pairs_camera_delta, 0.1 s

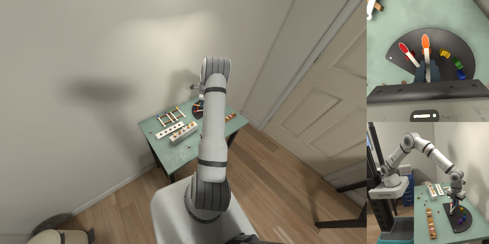R 142 -130 982, 0 66 75, 24 -73 64, 9. Camera 706, 0 -65 -76

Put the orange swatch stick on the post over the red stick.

position x=+0 y=+8 z=+9 grip=-9
